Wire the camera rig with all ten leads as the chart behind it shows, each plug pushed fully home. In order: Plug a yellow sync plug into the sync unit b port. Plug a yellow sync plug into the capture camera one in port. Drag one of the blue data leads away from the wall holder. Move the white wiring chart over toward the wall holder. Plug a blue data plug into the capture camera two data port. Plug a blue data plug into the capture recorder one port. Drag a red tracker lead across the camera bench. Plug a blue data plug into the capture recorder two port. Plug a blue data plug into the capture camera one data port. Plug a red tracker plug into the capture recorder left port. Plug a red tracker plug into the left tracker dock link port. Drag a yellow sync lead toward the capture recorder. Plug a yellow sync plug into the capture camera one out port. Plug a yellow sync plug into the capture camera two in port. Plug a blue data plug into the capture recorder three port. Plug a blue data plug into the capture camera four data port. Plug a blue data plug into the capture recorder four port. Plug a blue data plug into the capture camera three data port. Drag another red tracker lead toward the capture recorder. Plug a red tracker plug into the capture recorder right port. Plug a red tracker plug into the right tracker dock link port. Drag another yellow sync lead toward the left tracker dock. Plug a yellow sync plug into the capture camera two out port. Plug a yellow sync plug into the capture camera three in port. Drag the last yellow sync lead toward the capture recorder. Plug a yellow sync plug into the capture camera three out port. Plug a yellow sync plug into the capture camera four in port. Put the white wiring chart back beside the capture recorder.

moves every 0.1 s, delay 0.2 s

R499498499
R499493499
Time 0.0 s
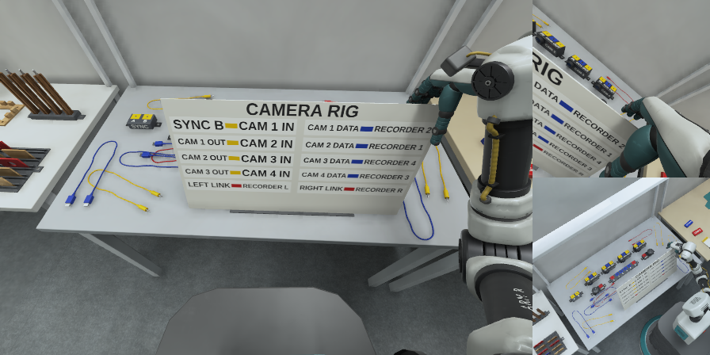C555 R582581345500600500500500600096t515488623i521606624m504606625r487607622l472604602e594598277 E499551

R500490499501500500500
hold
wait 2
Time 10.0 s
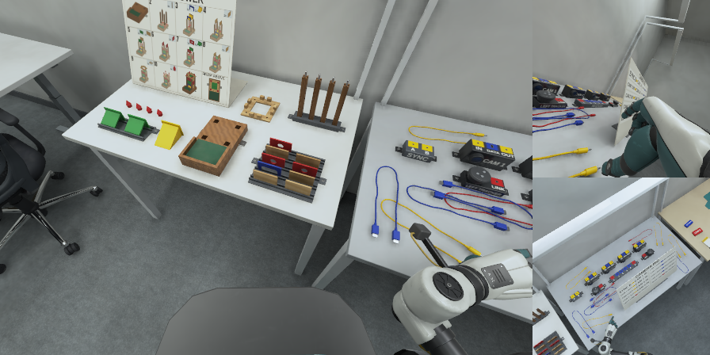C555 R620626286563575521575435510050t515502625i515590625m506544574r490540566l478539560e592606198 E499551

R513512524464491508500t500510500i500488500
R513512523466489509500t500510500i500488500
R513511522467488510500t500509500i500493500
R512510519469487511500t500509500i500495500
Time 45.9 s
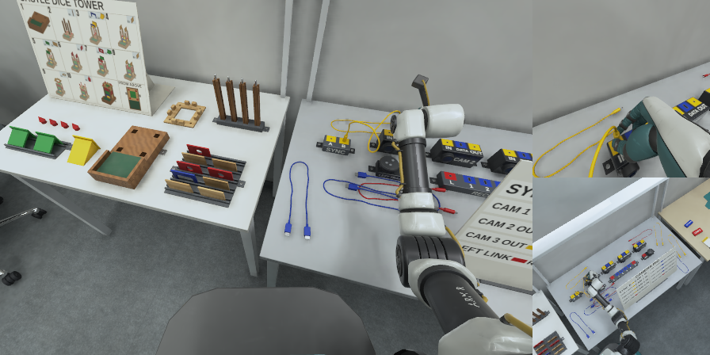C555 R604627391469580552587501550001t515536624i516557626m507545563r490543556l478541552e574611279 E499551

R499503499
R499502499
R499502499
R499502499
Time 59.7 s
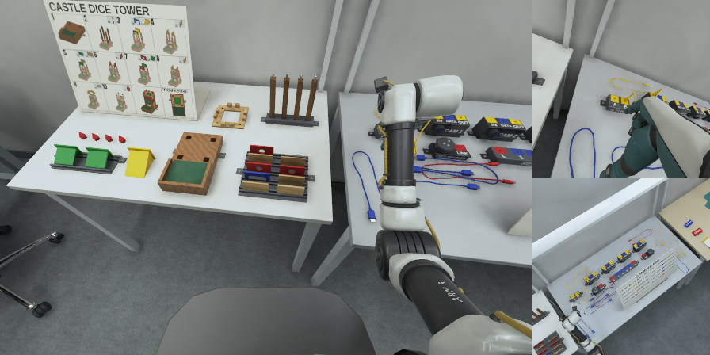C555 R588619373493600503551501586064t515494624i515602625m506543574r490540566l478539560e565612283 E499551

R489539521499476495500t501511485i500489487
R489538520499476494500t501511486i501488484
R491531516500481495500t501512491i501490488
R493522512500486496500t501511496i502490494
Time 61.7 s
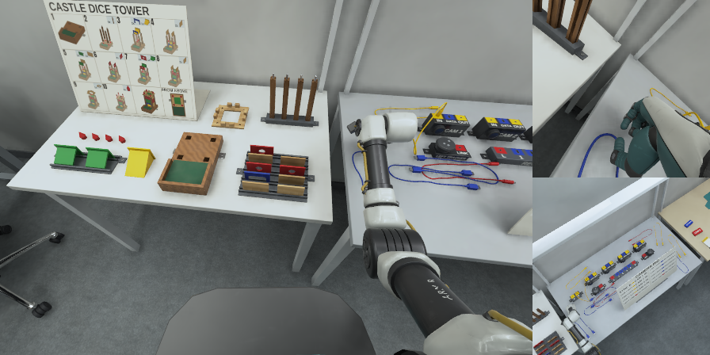C555 R584651385503600499517500599006t518532606i518562608m506543574r490540566l479539560e559613284 E499551

hold
hold
Rt500505500i500496501
hold
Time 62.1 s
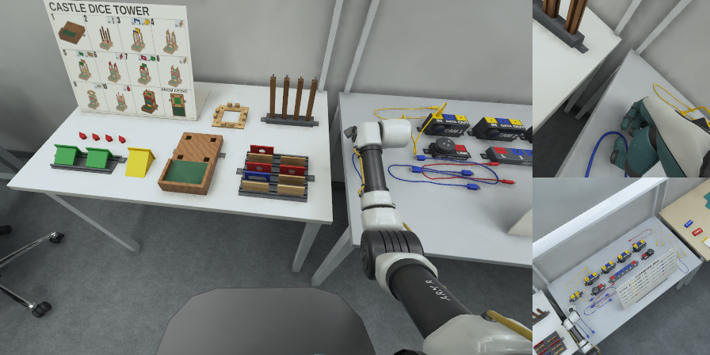C555 R584654385503600500518500598006t517532606i518562607m506543574r490540566l478539560e559613284 E499551

Ri500496501
Rt500502500i501495500
hold
Rt500501500i500495500
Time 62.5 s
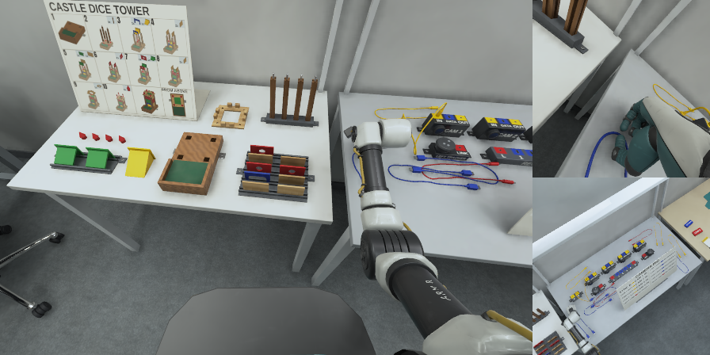C555 R584654385503600500518499598000t518536606i519557608m506543574r490540566l478539560e559613284 E499551

Rt500496500i500496501
Rt500499499i500500501
Rt501504498i501497498m500500498r500500498l501500498
Rt501509496i501494496m500500497r500500497l501500497
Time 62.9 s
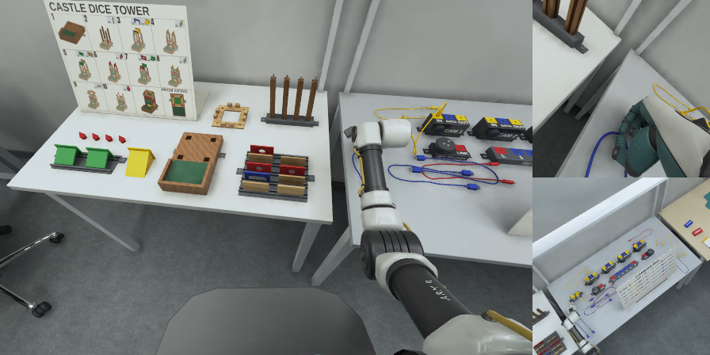C555 R584654385503600500518499598000t517535606i519553607m506543574r490540566l478539560e559613284 E499551

Rt501509496i501493496m500500497r500500497
Rm500500497r500500497l501500497
Rt501508496m500500497r500500497
Ri501493496m500500497r500500497l500500498
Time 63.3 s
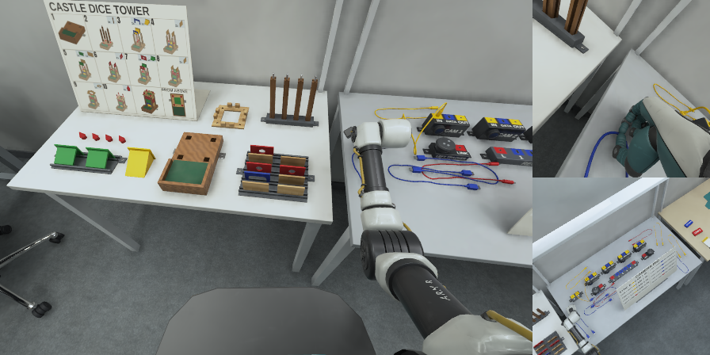C555 R584654385503600500518500598000t518538605i519552606m506543571r490540563l479539557e559613284 E499551

Rm500500497r500500497l500500498
Rt501508496m500500497l500500498
Rm500500497r500501497l500501498
R499497499m500500497l500501498
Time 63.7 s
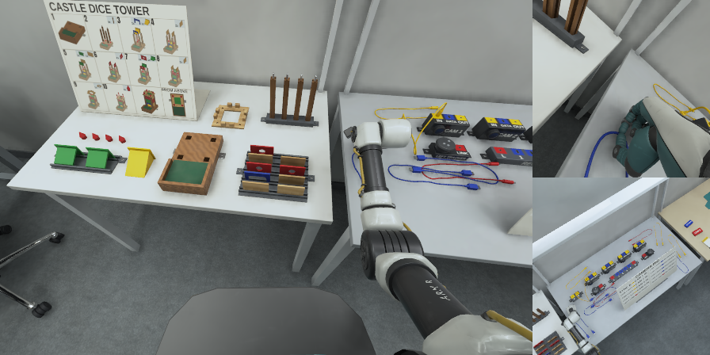C555 R584654385503600500518500598000t518538605i519552606m506544567r490540559l479539554e559613284 E499551

R499494499m500501498
R499491499m500501498r500501499l500501499
R499488499t501509496i501492496
R499486499m500501499r499501499l500501499
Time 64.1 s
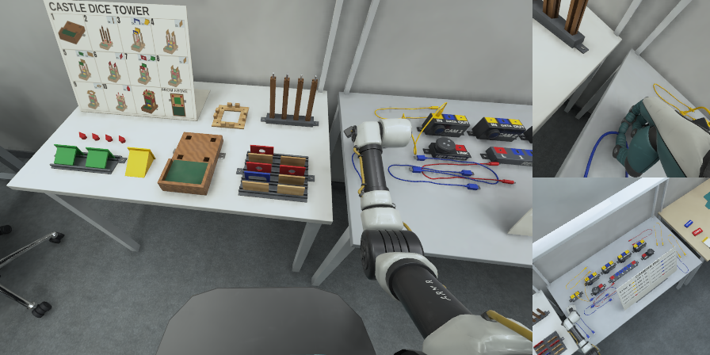C555 R584653385503600499518500598000t518538606i519552607m506544564r490541557l478541552e558613284 E499551

R499486499r499501499
R499490499t499510495r500501499
Rr500501499
R499497499
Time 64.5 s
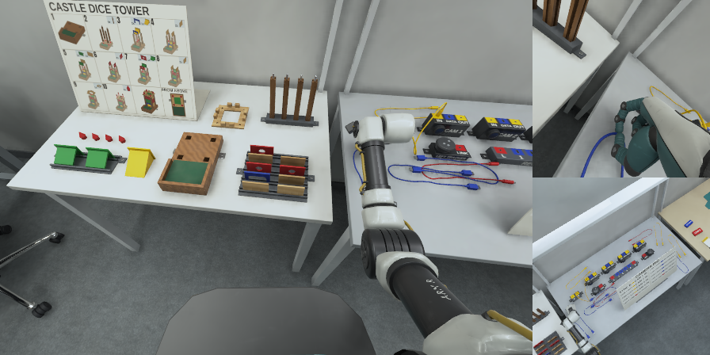C555 R584649385503600500518500598000t520538606i525551608m506545563r490542556l478542551e559613285 E499551

hold
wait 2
R500491499i496493496
R500484499t499506496i496497497m500499503r500499502l500499501
R499478500t498499499i494504499m500498507r500499504l501498506
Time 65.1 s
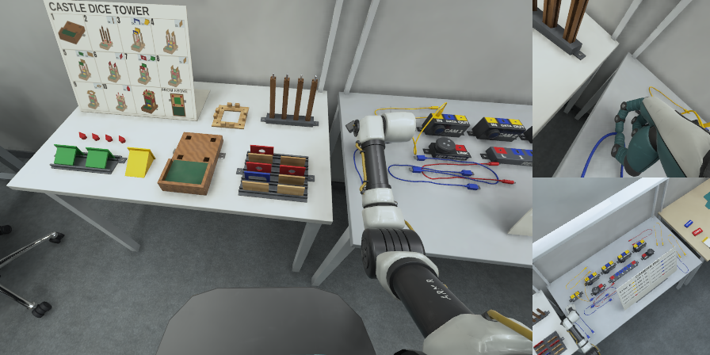C555 R583649385503600499518500598000t520538606i525551608m506545562r490543556l478542551e559613285 E499551

R499480499t498494500i495510500m500499506r500498508l501498505
R499485499t500493501i497511501m500499508r500499505
Ri498507501m500500506l500500502
Rt500498500r500500502
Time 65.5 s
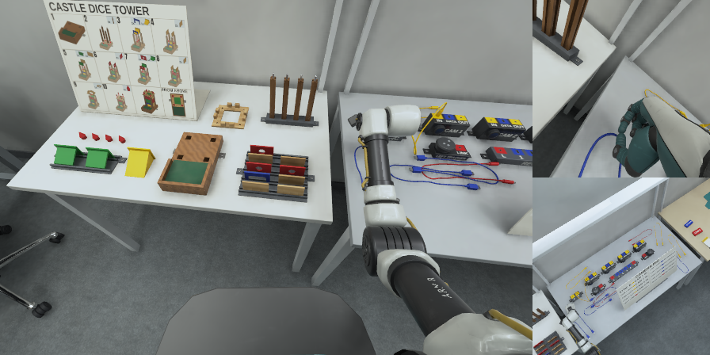C555 R584642385503600500518500598000t517535606i519558607m506544569r490540562l479539556e560612286 E499551

Rl500500502
Rr500500502
R499504500r500500502l500500502
R499513500
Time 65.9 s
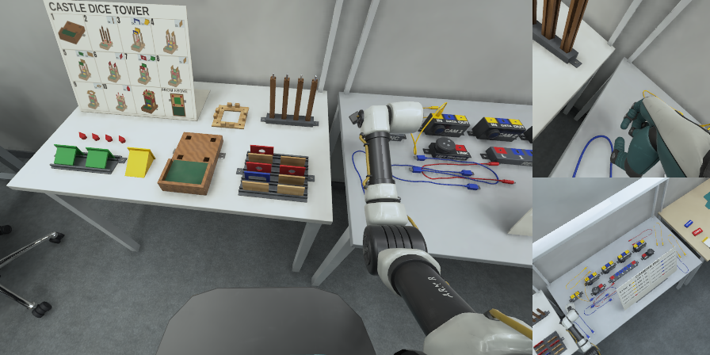C555 R584642385503600499518500598006t518532606i518562608m506543574r490540565l478539558e560612286 E499551

R499522500l501500501
R499526500
R499524500
R499519500
